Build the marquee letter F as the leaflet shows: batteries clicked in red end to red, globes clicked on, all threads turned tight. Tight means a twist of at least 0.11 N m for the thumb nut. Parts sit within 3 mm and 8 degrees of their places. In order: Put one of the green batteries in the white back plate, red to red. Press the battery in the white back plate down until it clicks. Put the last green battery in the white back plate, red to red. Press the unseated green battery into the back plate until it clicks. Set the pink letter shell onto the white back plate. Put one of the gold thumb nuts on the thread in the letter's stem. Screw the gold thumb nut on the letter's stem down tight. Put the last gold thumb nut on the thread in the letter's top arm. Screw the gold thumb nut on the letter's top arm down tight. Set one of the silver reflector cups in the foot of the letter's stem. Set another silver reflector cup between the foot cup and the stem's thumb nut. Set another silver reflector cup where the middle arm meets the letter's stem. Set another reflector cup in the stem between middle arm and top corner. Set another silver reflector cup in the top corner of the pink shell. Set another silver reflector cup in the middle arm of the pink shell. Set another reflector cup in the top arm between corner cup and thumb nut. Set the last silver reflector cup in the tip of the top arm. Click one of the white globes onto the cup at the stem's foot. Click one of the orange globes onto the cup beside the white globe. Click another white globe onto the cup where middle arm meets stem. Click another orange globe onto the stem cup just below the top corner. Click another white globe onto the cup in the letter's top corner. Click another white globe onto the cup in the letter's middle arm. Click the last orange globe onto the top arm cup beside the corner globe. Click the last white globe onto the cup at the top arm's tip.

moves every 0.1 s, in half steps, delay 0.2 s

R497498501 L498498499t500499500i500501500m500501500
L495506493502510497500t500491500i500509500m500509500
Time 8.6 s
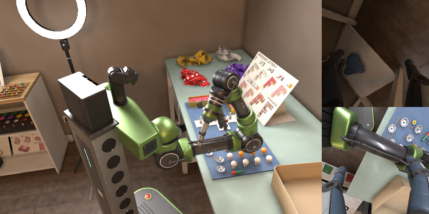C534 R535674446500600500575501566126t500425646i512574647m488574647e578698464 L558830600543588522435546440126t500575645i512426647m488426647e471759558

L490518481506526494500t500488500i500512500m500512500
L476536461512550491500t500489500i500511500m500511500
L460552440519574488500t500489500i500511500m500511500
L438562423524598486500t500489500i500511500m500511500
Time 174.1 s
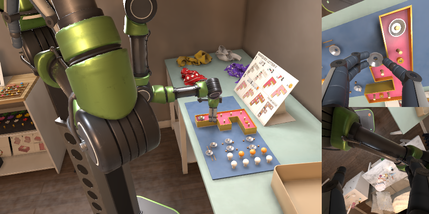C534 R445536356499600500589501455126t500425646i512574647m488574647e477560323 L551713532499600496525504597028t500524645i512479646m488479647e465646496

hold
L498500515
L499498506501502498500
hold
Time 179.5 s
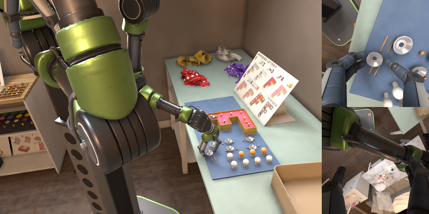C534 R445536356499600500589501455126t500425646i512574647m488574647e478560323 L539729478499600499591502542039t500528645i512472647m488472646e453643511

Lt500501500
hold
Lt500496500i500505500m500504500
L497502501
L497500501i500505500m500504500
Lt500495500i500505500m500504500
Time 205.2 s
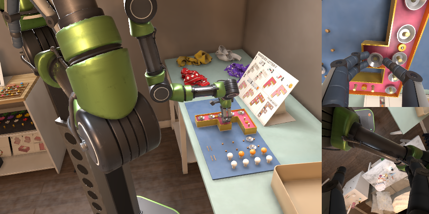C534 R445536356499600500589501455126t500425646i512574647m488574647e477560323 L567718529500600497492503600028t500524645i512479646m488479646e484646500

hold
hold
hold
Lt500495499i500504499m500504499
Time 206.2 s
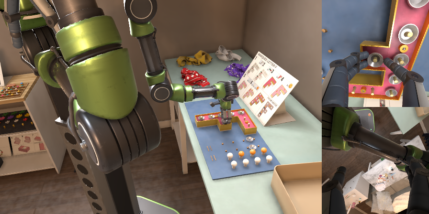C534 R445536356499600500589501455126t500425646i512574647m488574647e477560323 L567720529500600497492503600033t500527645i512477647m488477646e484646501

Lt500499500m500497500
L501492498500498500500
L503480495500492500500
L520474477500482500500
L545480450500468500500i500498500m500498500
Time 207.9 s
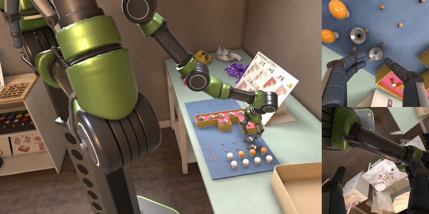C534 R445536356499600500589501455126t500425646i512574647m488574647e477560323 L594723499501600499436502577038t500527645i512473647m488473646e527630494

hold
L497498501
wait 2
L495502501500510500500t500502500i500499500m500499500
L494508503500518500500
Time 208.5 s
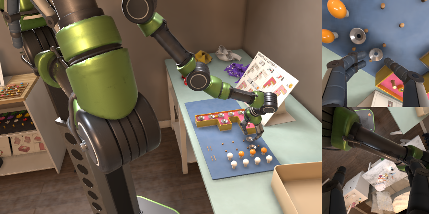C534 R445536356499600500589501455126t500425646i512574647m488574647e477560323 L594723499502600498436502577038t500527645i512473647m488473646e527630494

L492518502500518500500
L495528501
L497530501
L500526500
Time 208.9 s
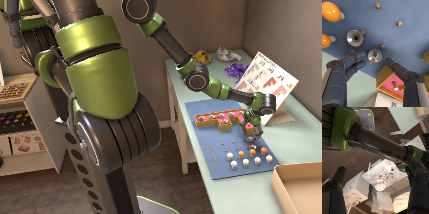C534 R445536356499600500589501455126t500425646i512574647m488574647e477560323 L593726499501600498442502582040t500529645i512472647m488472646e526630494

L499516502
L497508501
hold
Lt500500501
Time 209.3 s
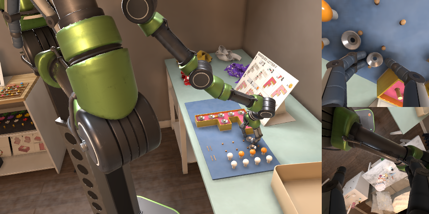C534 R445536356499600500589501455126t500425646i512574647m488574647e477560323 L594729499501600498443502582040t500529645i512472647m488472646e530628493

hold
hold
Lt500496500i500505500m500504500
L497500501t500495500
Li500505500m500504500
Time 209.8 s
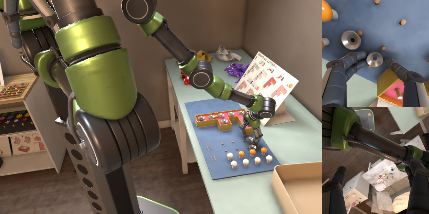C534 R445536356499600500589501455126t500425646i512574647m488574647e477560323 L594729499501600499443502582039t500529645i512473647m488473646e530628493

L497496501t500495500i500505500m500504500
L497480501t500495500m500504500
L497458501t500495500m500504500
L497424501t500497499i500503499m500502500
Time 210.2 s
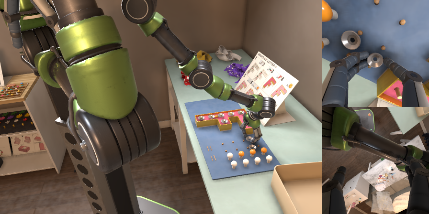C534 R445536356499600500589501455126t500425646i512574647m488574647e477560323 L594729499501600499443502582030t500525646i512479647m488477646e529629493

L496404507500504500500t500493497i500506498m500505498
L498414540500520500500t500490496i500508497m500508497
L500444581500538500500
L502474617500550500500t500490497i500508498m500509498
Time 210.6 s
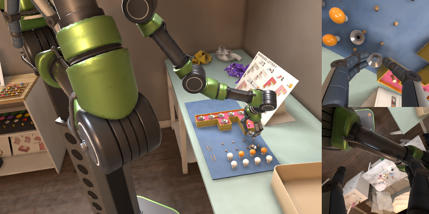C534 R445536356499600500589501455126t500425646i512574647m488574647e477560323 L594716500502600498445502584027t500523645i512480646m488478646e520634494

L504490634500554500500
L502498633500552500500
L502500621503548499500
L502500593503540499500
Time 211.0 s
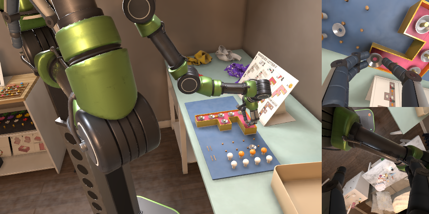C534 R445536356499600500589501455126t500425646i512574647m488574647e477560323 L595713519501600497471503596027t500522645i512480646m488478646e516637501

L500500564503532499500
L500500537501520498500
hold
hold
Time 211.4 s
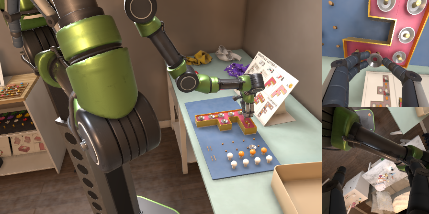C534 R445536356499600500589501455126t500425646i512574647m488574647e477560323 L596713532500600498490502599027t500522645i512480646m488478646e514637504

hold
hold
L497508501
L496518500
L496524500
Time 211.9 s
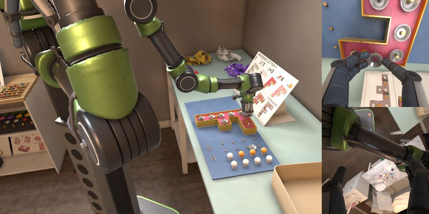C534 R445536356499600500589501455126t500425646i512574647m488574647e477560323 L596713533501600498491502600027t500522645i512480646m488478646e513638505

L497524498
L498522499
L498520499
L497514501
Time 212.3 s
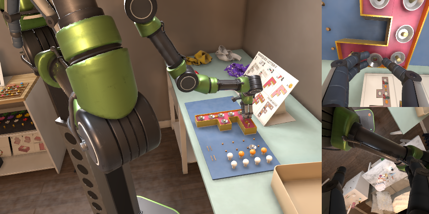C534 R445536356499600500589501455126t500425646i512574647m488574647e477560323 L595717532501600498491502600027t500522645i512480646m488478646e514637505

hold
hold
L497502501
hold
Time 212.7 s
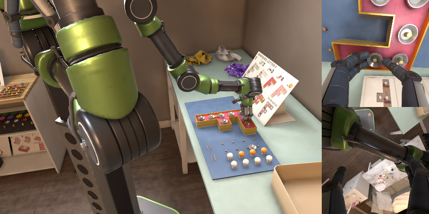C534 R445536356499600500589501455126t500425646i512574647m488574647e477560323 L596719532501600498491502600027t500522645i512480646m488478646e515637505

hold
Lt500496499i500504499m500504499
Lt500499500i500501500m500500501
Lt500501500i500498500m500498500
Lt500502500i500497500m500497500
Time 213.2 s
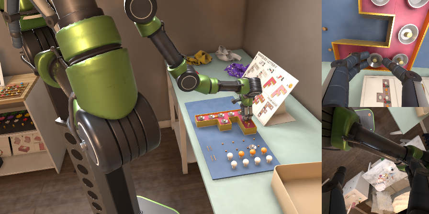C534 R445536356499600500589501455126t500425646i512574647m488574647e477560323 L596719532501600498491503600028t500523645i512479647m488478646e515637505

Lt500503500i500496500m500496500
hold
Lt500501500m500495501
Li500498500m500495501
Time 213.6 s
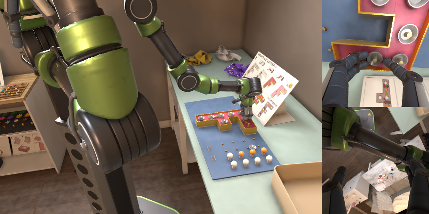C534 R445536356499600500589501455126t500425646i512574647m488574647e477560323 L596719533501600498491502600033t500527645i512476646m488477646e515637505

L498492499500498500500i500498500m500494501
L497478498500490500500m500493501
L498470492501470503500
L498472483501442503500i500498500m500497501
L499480469501414503500t500501500m500501500
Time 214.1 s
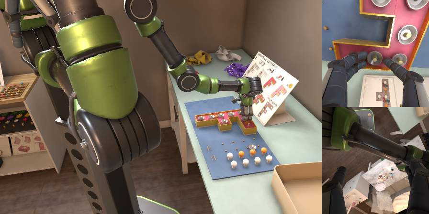C534 R445536356499600500589501455126t500425646i512574647m488574647e477560323 L595717532501600498486502599037t500527645i512475646m488472647e515637505

L499488458501398503500m500502500
L496492447501388498500
L495492440500386488500
L493494436498384483500
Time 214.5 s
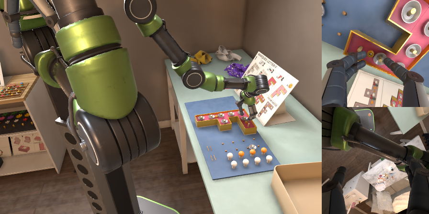C534 R445536356499600500589501455126t500425646i512574647m488574647e477560323 L595715527501600498445502584038t500527645i512473646m488472647e521634504

L492496433495384481500
L491498431490384481500
L491500431486384485500
L494502430483384490500
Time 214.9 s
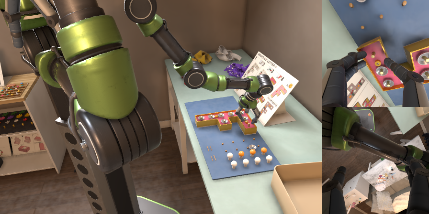C534 R445536356499600500589501455126t500425646i512574647m488574647e477560323 L595715515512599502404512526038t500527645i512473646m488473647e522633503

L497504429481384501500
L499506430483384513500t500501500
L499506430485384526500
L500508431490384526500
